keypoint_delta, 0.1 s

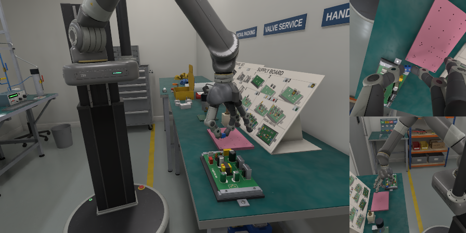R 158 278 654, 2 100 1, 89 -2 46, 14, tips 0 -20 175, 30 99 175, 0 17 177, -30 99 175. Base. Camera 1159, -1 31 95, 100 4 0

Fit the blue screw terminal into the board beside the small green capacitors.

R498495478510500512490501485t500513494i500499500m500478490r500499500 B500500500
